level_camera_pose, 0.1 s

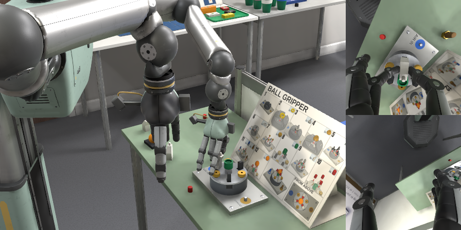R -42 501 792, 0 100 0, 5 0 100, 126, tips 0 -75 145, 23 74 147, 0 74 147, -23 74 147. L 108 787 1211, 0 100 -1, 55 1 84, 13, tips 0 18 145, 23 -78 145, 0 -13 146, -23 -84 143. Base. Camera 897, -2 46 89, 100 4 0
R490625448500600500505500600126t500500500i500500500m500500500r500500500 L527697553500600499555501584013t500500500i500500500m500500500r500500500 B500500500

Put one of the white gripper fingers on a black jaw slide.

L527698553500600499555501584000t500488495m500519492r500495497
